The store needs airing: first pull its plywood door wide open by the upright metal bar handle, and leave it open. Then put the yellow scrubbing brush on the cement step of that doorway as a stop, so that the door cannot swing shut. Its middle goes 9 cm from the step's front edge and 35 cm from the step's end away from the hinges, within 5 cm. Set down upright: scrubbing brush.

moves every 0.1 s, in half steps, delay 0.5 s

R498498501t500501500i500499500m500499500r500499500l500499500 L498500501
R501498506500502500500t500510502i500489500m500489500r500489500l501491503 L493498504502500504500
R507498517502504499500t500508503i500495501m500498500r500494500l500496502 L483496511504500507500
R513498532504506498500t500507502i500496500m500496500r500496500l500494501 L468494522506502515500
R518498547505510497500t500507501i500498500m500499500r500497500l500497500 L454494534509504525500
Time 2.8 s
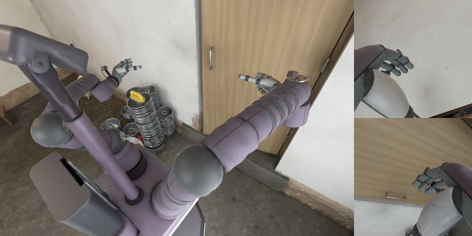C547 R562615404440503580573543553114t515476637i521609641m504609641r487610636l472611618e503587294 L431628471581500559558486420114t515524637i521391641m504391641r487390636l472389618e403594334

R520498562507514496500t500519502i500491500m500493500 L444492544511504533500
R519498578507518496500t500499499i500497500m500496500 L434490551513506536500
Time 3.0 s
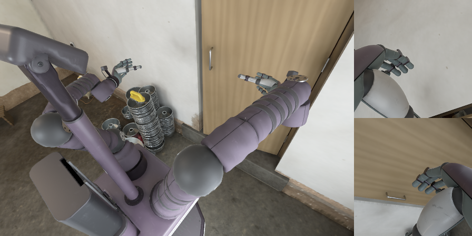C547 R562615404440503580573543553114t515477638i521608641m504609641r487609636l472610619e503587294 L431628471581500559558486420114t515524637i521391641m504391641r487390636l472389618e403594334

R516498589506520494500t500504501i500496500m500497500 L430488556512506539500
R511498596506522494500t500490498i500502499 L430488560513508541500
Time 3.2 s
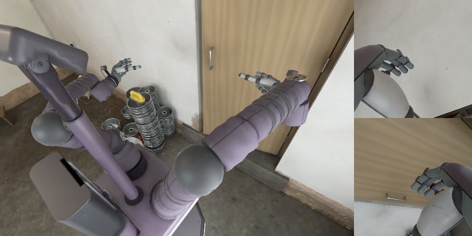C547 R563615406441503581574543552105t515483640i521602641m504604641r487602636l472606620e503587294 L430628472581501559559488420114t515524637i521391641m504391641r487390636l472389618e403593335

R504498600505524493500 L433488561511508542500
R496500602505524493500 L436488562511510542500
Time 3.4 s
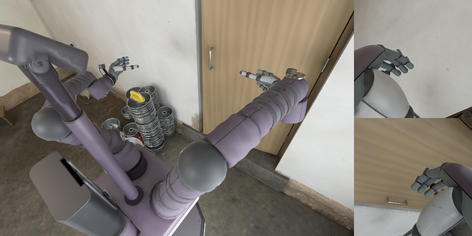C547 R565615410444502583576541551098t515488641i521601641m504602641r488601636l472602621e505587296 L426627475581506558558495419114t515524637i521391641m504391641r487390636l472389618e403592338

R487500602504524491500i500501500 L438488563509512543500
R481502601502524492500t500499500 L441488563509512543500
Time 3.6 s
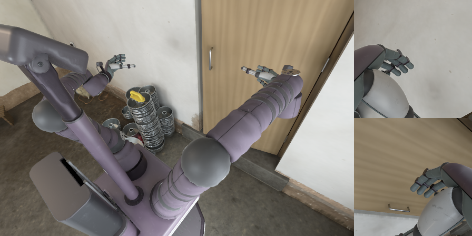C547 R567615417448501586579539547090t515493641i521597641m504599641r488599636l472602621e507587298 L420627479581514557557505418114t515524637i521391641m504391641r487390636l472389618e402589343

R476502590500522491500 L448490560507512539500
R475504577501518493500 L459490551505510531500e486494562
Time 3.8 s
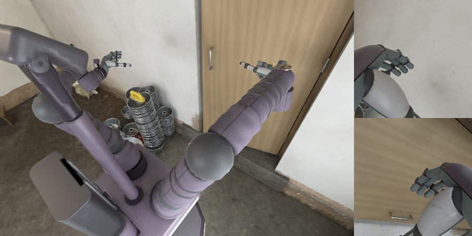C547 R568615426454501589583537543093t515490641i521597641m504599641r488599636l472602621e509588301 L414626485580522555553515417114t515524637i521391641m504391641r487390636l472389618e400587350

R477502562501516493500 L466490543505510527500e490496553
R478502557501514493500 L471490538504508525500
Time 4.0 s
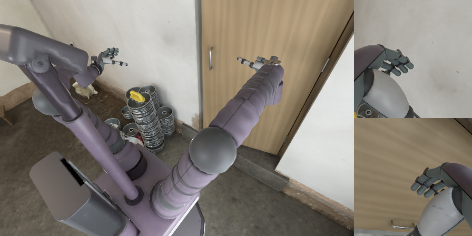C547 R569615435460500592586534537097t515486640i521598640m504598641r488599636l472602621e512588305 L408626490579530554548524416114t515524637i521391641m504391641r487390636l472389618e398585357

R471500561501514493500 L470492541505510527500
R467502565498516492500e460492569 L468492547505512527500
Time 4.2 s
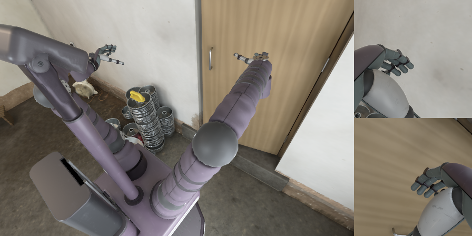C547 R567615444467501594590532531098t515486640i521599640m504598641r488599636l472602621e513588309 L403625496576539551541532415114t515524637i521391641m504391640r487390636l472389618e395584364

R461504571497518490500e450492579 L468492554505514531500
R453502577496518488500e443496585 L465490562505516534500
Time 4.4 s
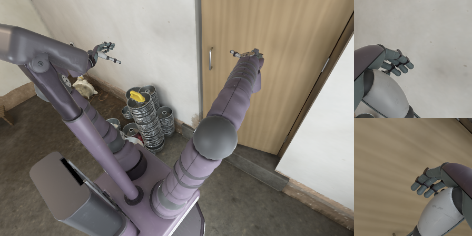C547 R565616451471502596592529527098t515485640i521599640m504598641r488599636l472602621e514588313 L400625500574546549535537414114t515524637i521391641m504391640r487390636l472389618e393583369

R445502584498518488500e447502587 L463488567506518537500
R442504586498520488500e451508586 L464490569506522537500
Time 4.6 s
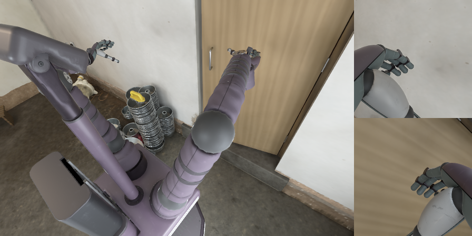C547 R564616456475502597593527523098t515485640i521599640m504598641r488599636l472602621e513588317 L397625504572551548529541413114t515524637i521391641m504391641r487390636l472389618e393583374

R437506586495520487500 L467490570506522537500
R435506582495520487500 L470490571506524537500
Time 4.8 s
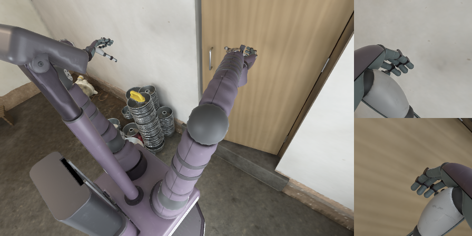C547 R562617462480503598595525518098t515485640i521599640m504598641r488599636l472602621e511588323 L394624508569556546522544413114t515524637i521391641m504391640r487390636l472389618e391583379

R434506581495518487500 L474490571506524537500
R433508579495516487500 L477490571506524537500
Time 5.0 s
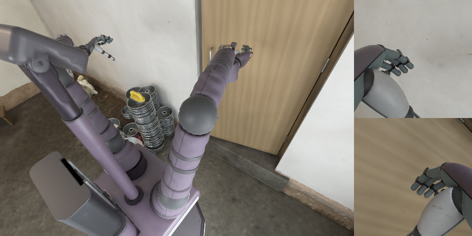C547 R558617470486505599597522513098t515485640i521599640m504598641r488599636l472602621e506587330 L391624514565563543512547413114t515524637i521391641m504391640r487390636l472389618e389584385

R432508577495516487500 L480490572506526536500
R434508572495516487500 L482490573507526535500
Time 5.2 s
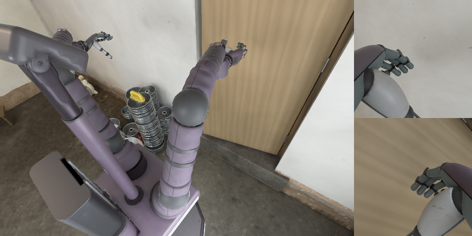C547 R553618477492506599598518507098t515485640i521599640m504598641r488599636l472602621e502588338 L387624520560569540501549413114t515524637i521391641m504391640r487390636l472389618e386585392

R436506566496514488500 L485492569508526532500
R445506554497512490500 L487492561508524528500
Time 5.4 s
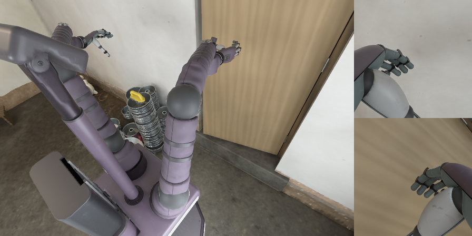C547 R548619485498509600599514501098t515485640i521599640m504598641r488599636l472602621e498589345 L384623526555575537488550414114t515524637i521391641m504391640r487390636l472389618e384587400

R456504542498510492500 L492492548505520522500
R468502529499506494500 L494494535504516516500
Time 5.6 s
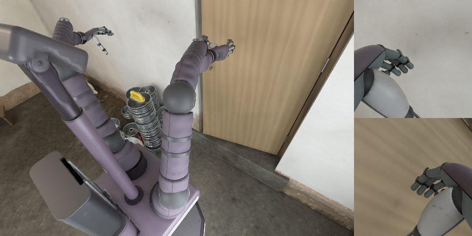C547 R542620492503510599599510495098t515485640i521599640m504598641r488599636l472602621e494591352 L382623533548581534476549416114t515524637i521391641m504391640r487390636l472389618e382591408

R478500519500504496500 L496496522504510512500
hold
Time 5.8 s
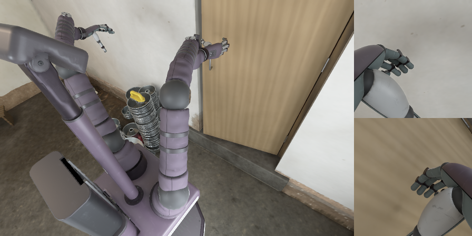C547 R536621499509512599599506491098t515485640i521599640m504598641r488599636l472602621e491594359 L380623540542585531464548420114t515524637i521391641m504391640r487390636l472389618e380596418

L500496500
hold
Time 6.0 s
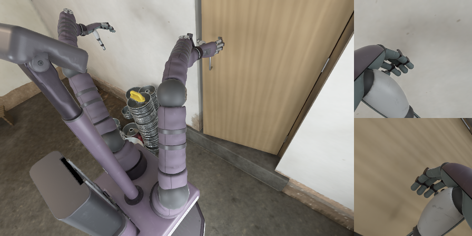C547 R532622504513513598599503487098t515485640i521599640m504598641r488599636l472602621e488598365 L379623545538588530454546424114t515524637i521391641m504391640r487390636l472389618e379601427

hold
hold
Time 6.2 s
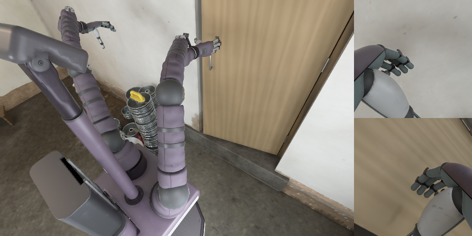C547 R529622507515513598599501485098t515485640i521599640m504598641r488599636l472602621e486600368 L378623548535589529448544426114t515524637i521391641m504391640r487390636l472389618e379607434

hold
hold
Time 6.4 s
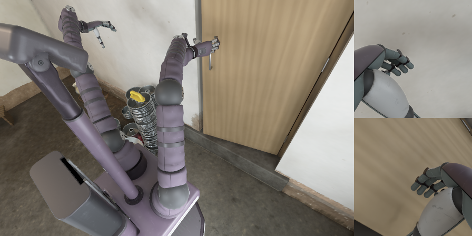C547 R528622508516513598599500484098t515485640i521599640m504598641r488599636l472602621e485601370 L378623549533590529447544427114t515524637i521391641m504391640r487390636l472389618e379610437

R502496495 L501494493
R501494493
hold
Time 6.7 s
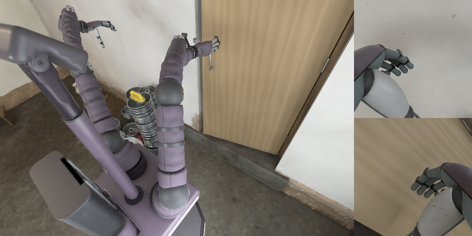C547 R528622508516513598599500484098t515485640i521599640m504598641r488599636l472602621e485601370 L378623549533590530447544427114t515524637i521391641m504391640r487390636l472389618e379610437

R500496496
hold
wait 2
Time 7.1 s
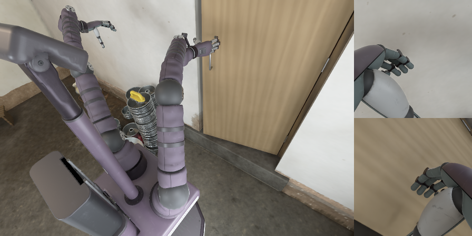C547 R528622508516513598599500484098t515485640i521599640m504598641r488599636l472602621e485601370 L378623549533590530447544427114t515524637i521391641m504391640r487390636l472389618e379610437

R500504496 L500504496e497510504
R500514496e493518504 L500514496e497520504
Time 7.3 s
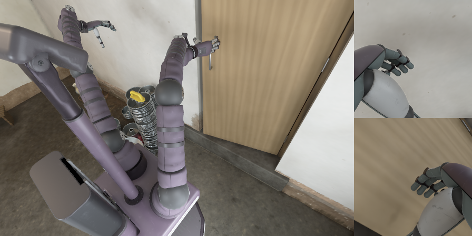C547 R528622507515513598599500484098t515485640i521599640m504598641r488599636l472602621e485601369 L378622549533589530447544427114t515524637i521391641m504391640r487390636l472389618e379610437

R500530496e493534504 L500530496e499536503
R501542497e495546503 L500542496e499548503
R501556497e498554505 L502556495e500552500
R501564497e498558505 L502562495e498552496
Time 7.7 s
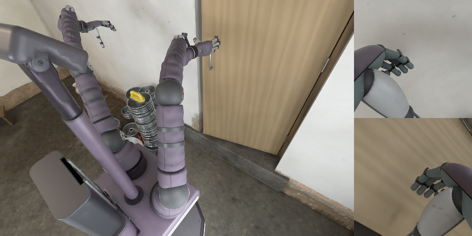C547 R528622507516513598599500484098t515485640i521599640m504598641r488599636l472602621e485601369 L378622549533589530447544427114t515524637i521391641m504391640r487390636l472389618e379610437

R500560496e498558505 L502560495e497554499
R500556496e497558504 L501556497e499558503
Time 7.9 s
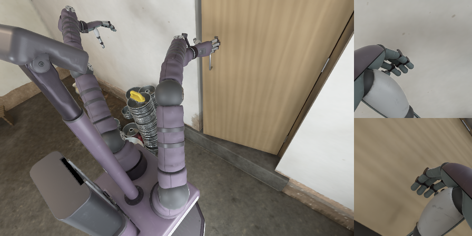C547 R528623507516513598599500484098t515485640i521599640m504598641r488599636l472602621e485602369 L378623549533589530447544427114t515524637i521391641m504391640r487390636l472389618e379611437

R500552496e499556503 L501552497e500558504
R501552497e499554503 L501550497e500558504
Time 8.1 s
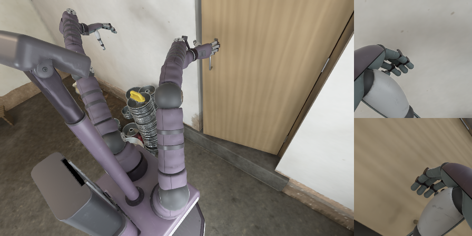C547 R528626507515513598599500484098t515485640i521599640m504598641r488599636l472602621e484605369 L378627549533589530447544427114t515524637i521391641m504391640r487390636l472389618e379614437

R501550497e502554504 L500550496e500556504
R501548497e501554502 L500548496e500556504
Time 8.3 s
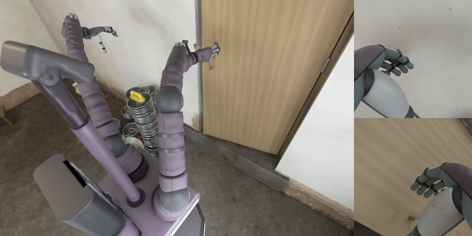C547 R528632507515513598599500484098t515485640i521599640m504598641r488599636l472602621e484610370 L378633549533590530447544427114t515524637i521391641m504391640r487390636l472389618e379619436

R500550496e501554502 L502550495e499556503
R500550496e499556503 L503550496e499558503
